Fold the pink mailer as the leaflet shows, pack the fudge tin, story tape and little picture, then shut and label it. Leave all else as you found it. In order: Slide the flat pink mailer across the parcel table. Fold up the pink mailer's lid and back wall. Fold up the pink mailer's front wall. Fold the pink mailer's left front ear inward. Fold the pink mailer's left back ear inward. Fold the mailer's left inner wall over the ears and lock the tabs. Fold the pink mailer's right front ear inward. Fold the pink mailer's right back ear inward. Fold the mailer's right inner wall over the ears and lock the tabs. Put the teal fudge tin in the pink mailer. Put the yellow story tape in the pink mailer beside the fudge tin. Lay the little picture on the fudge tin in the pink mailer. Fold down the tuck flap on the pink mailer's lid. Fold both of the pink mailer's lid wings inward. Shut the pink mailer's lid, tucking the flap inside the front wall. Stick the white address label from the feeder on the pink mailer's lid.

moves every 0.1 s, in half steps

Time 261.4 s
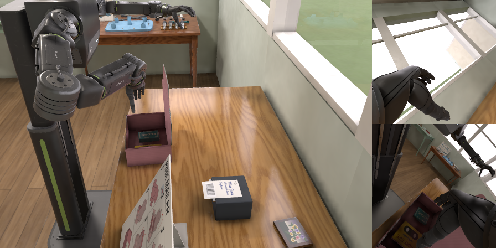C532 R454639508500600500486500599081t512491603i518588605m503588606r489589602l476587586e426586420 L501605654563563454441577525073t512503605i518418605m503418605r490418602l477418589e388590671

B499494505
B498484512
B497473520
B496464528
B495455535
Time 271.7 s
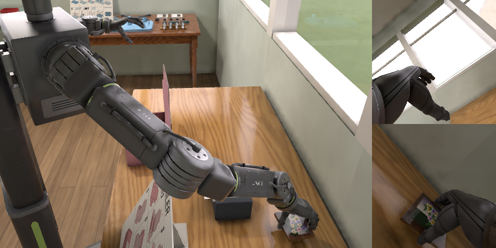C532 R579681411500600500598500521072t513495605i518580606m503580605r490580602l477577591e500600372 L447605603577563492436577492073t512503605i518418605m503418605r490418602l477418589e340590562

R498364499
R497358501
R497358501
R498356499
R498356499
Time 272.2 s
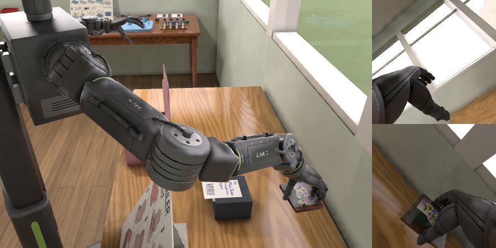C532 R579653411500600499598500521072t513495605i518580606m503580605r490580602l477577591e498586363 L447605603577563492436577492073t512503605i518418605m503418605r490418602l477418589e340590562

R498354499t498518502r500497500
R497356501
R497356501
R498356499
R498356499
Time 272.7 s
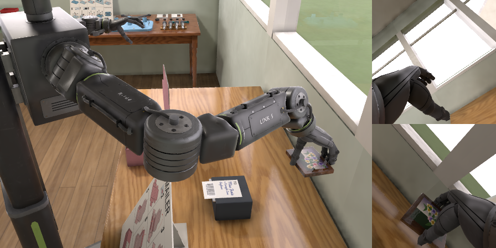C532 R579623411500600500598500521072t512495605i518580606m503580605r489580602l477577591e496577359 L447605603577563492436577492073t512503605i518418605m503418605r490418602l477418589e340590562

R496364498
R496402498
hold
hold
hold
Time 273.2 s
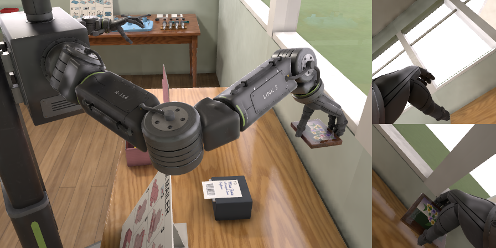C532 R578605411500600500598500521072t512495605i518580606m503580605r489580602l477577591e497575360 L447605603577563492436577492073t512503605i518418605m503418605r490418602l477418589e340590562

hold
hold
B499506495
Rt500518502m501494500r500496501 B497516486
B494528476
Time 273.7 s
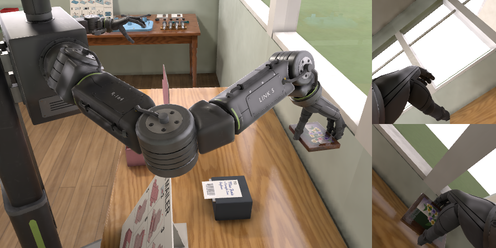C532 R575606409500600500598500518072t512495605i518580606m504580605r489580602l477577591e494575361 L449604604577564490436576494073t512503605i518418605m503418605r490418602l477418589e340590565

B492539467
B490549459
B490556453
Rm500494500r500497500 B489561449
B489563446
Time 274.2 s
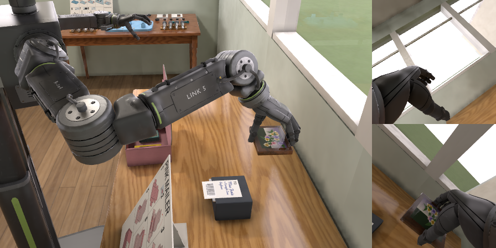C532 R547605403500600500600500502072t513495605i518580606m504580605r489580602l477577591e462575368 L454605617574563477436577504073t512503605i518418605m503418605r490418602l477418589e341590593

B489564446
B489562448
B489557451
B491550456
B492542464
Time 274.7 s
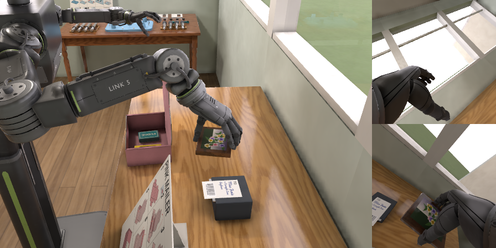C532 R516604402500600499599500484072t513496605i518580606m504580605r489580602l477577591e425575382 L463605629569563464438577516073t512503605i518418605m503418605r490418602l477418589e349590625

B494533473
B496521482
Rt501517502 B498509492
hold
hold
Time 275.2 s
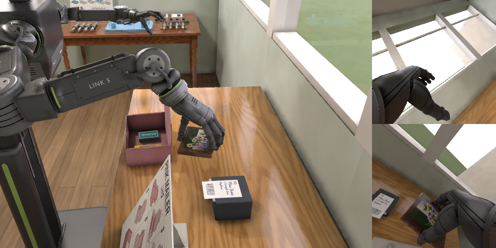C532 R510605402500600500598500480072t514495605i518580606m504580605r489580602l477577591e415575388 L466605631567563461438577519073t512503605i518418605m503418605r490418602l477418589e352590636

hold
hold
hold
hold
hold
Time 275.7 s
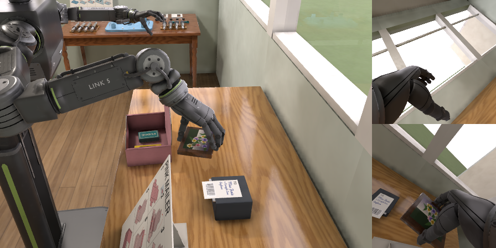C532 R509605402500600500598500480072t514495605i518580606m504580605r489580602l477577591e415575388 L466605631567563461438577518073t512503605i518418605m503418605r490418602l477418589e352590635

hold
Rt499517502
R498508499e502510501 L498508499e502508501
R497522501e502524501 L497524501e502524501
R497536501e502540501 L497538501e502538501
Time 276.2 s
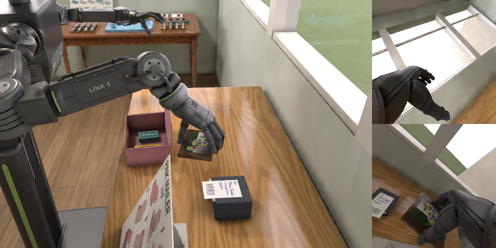C532 R509607402500600500598500480072t514495605i518580606m504580605r489580602l477577591e415576388 L466607631567563462438577518073t512503605i518418605m503418605r490418602l477418589e352592635

R497540501e502546501 L497542501e500544500
R498532499e502536501 L498532499e500534500
hold
hold
Rt498517502r501497500
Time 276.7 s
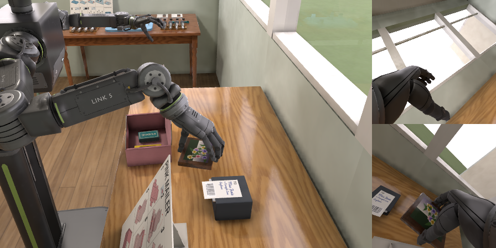C532 R510612402500600500598500480072t514495605i518580606m504580605r489580602l477577591e415582388 L466612631567563462438577518073t512503605i518418605m503418605r490418602l477418589e352598635

hold
hold
R478496541500490500500
R458494582500482500500
R440494615500474500500
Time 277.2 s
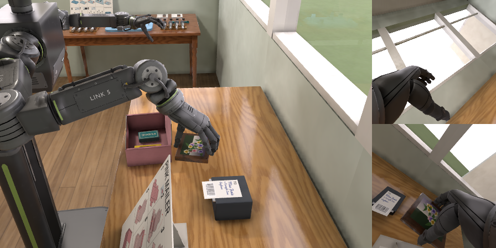C532 R506612410500600500599500486072t513495605i518580606m504580605r490580602l477577591e413582387 L466612631567563462438577519073t512503605i518418605m503418605r490418602l477418589e352598635

R435492626500472500500
R434492628500470500500
R434494628502470501500
R434494628502470501500
R434494628502470501500
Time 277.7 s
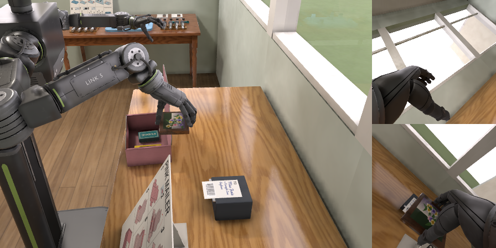C532 R493611436500600499600500507072t513495605i518580606m504580605r490580602l477577591e412581387 L466612631567563462438577518073t512503605i518418605m503418605r490418602l477418589e352598635

R434494628502470501500
R434494628502470501500
R436494629502470501500e555516524
R436492629502470501500t500517502r500496500e563504530
R437492627502470501500e569490536
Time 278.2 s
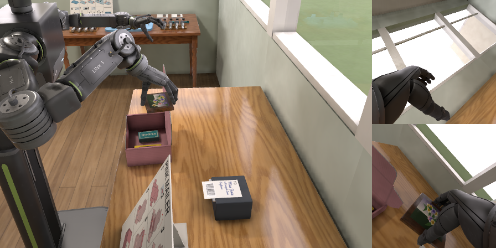C532 R480610463500600500596500527072t513495605i518580606m504580605r490580602l477577591e421584391 L466612631567563462438577518073t512503605i518418605m503418605r490418602l477418589e352598635

R435492626502468501500e573476542
R435492626500468500500e580466550
R434492628500470500500e588460562 Le504498502
R434492628500470500500e591456575
R434494628502470501500e588446585
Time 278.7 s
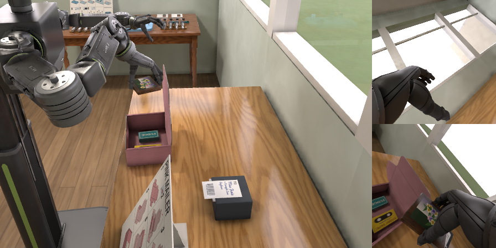C532 R467609490501600500588500547072t513495605i518580606m504580605r490580602l477577591e438578402 L466612631567563462438577518073t512503605i518418605m503418605r490418602l477418589e352598635

R435492626502470501500e582430597
R436496624502470501500e574422604
R439504622500466500500e566430607
R447518614500460500500e557460603
R460536596500456500500e545498586
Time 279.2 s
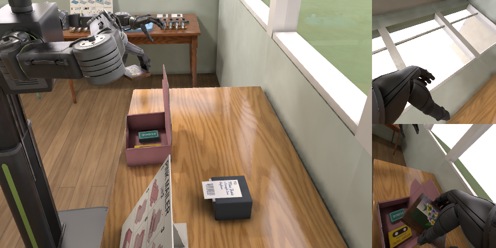C532 R455610515500600499574500567072t513495605i518580606m504580605r490580602l477577591e454565423 L466612631567563462438577518073t512503605i518418605m503418605r490418602l477418589e352598635

R476552577502452501500e532526562
R491566556502452501500
R501576538502450501500
R507582528502450501500
R511586523502450501500
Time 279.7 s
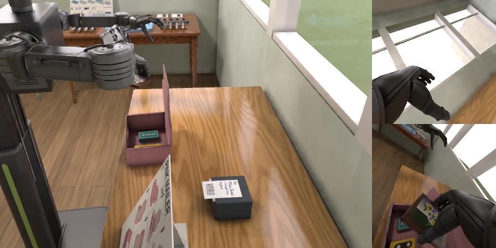C532 R454625526500600499546501589072t513495605i518580606m504580605r490580602l477577591e459572432 L466612631567563462438577518073t512503605i518418605m503418605r490418602l477418589e352598635

R515586520503450499500
R515586520503452499500e505542509
R515586520503452499500e506538520
R515588520503452499500e508534526
R515590519502452501500e509534533
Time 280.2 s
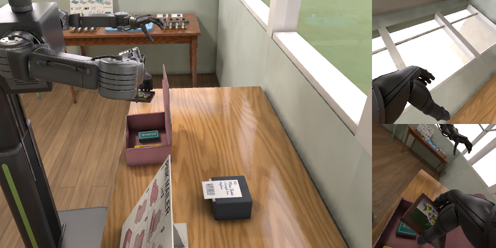C532 R457641531500600499516501599072t513495605i518580606m504580605r490580602l477577591e460581435 L466612631567563462438577518073t512503605i518418605m503418605r490418602l477418589e352598635

R514594518502452501500e510534540
R513600515501458498500t501517502r500496501
R509604513501466498500
R505604507501478498500
R503602504
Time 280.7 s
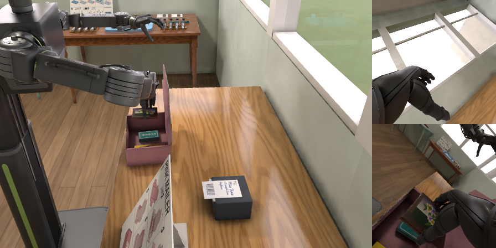C532 R460664534499600499487500599072t514495605i518580606m504580605r489580602l477577591e461591443 L466612631567563461438577518073t512503605i518418605m503418605r490418602l477418589e352598635

R498600499
R499596497t499517502r500498500e491556524
R499582497e491544522
R499566497
R498548499
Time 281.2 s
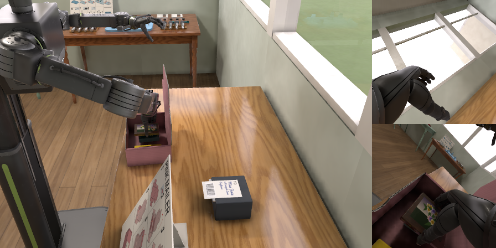C532 R460682534500600500486500599072t514495605i518580606m504580605r489580602l477577591e459602447 L466612631567563461438577518073t512503605i518418605m503418605r490418602l477418589e352598635

R496538498t498516502r500497500
R497524496
hold
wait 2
Rt499508501i500495500m500497500r500498500
Rt501500500i500499500m500499500r500499500
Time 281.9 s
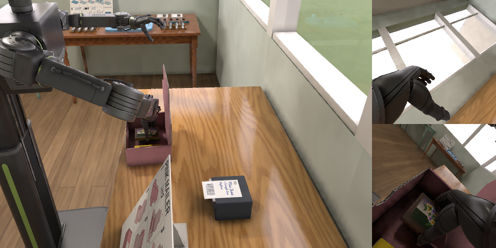C532 R460686534500600500486500599072t513495605i518579606m504580605r489580602l477577591e458605448 L466612631567563461438577518073t512503605i518418605m503418605r490418602l477418589e352598635

Rt500499500i500501500m500501500r500501500l500501500
Rt500499500i500502500m500502500r500502500l500502499
Rt500499500i500503500m500503500r500503500l500503499
Rt500499499i500503500m500503500r500504500l500503499
Rt500493497i500509498m500510499r500511499l500509496
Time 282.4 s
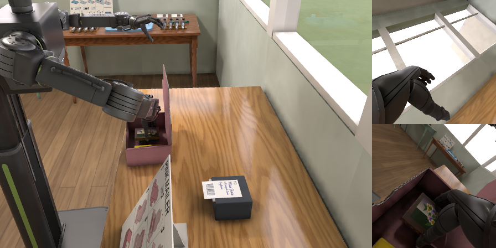C532 R460687534500600500486500599079t514492604i518584605m504583605r489584602l477580590e458605448 L466612631567563461438577518073t512503605i518418605m503418605r490418602l477418589e352598635

Rt499494497r500509499l500510495
Rt499496498r500507499l500507496
Rt499500500l499504497
Rl499503498
hold
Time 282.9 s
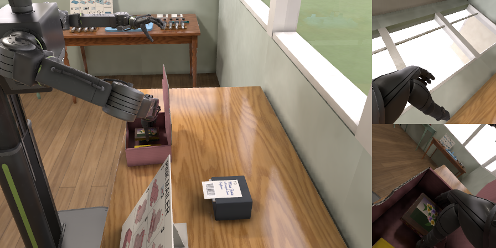C532 R460686534500600500486500599081t512488602i518591603m504591604r489592601l476589585e458605448 L466612631567563461438577518073t512503605i518418605m503418605r490418602l477418589e352598635

R498488499
R498472499
R498448499
R499426497
R495404497
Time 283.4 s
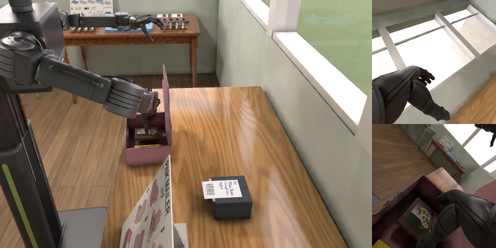C532 R460678534500600500486500599081t512488602i518591603m504591604r489592601l476590584e459601446 L466612631567563461438577518073t512503605i518418605m503418605r490418602l477418589e352598635

R490384497e514428476
R470378494
R441384489
R433412488
R452448490
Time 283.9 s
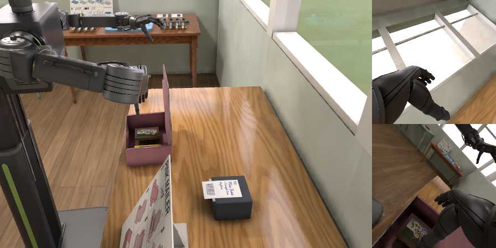C532 R452656533500600500486500599081t512488602i518591603m504591604r489592601l476590584e461588441 L466612631567563461439577518073t512503605i518418605m503418605r490418602l477418589e352598635

hold
hold
R496498498
hold
hold
hold
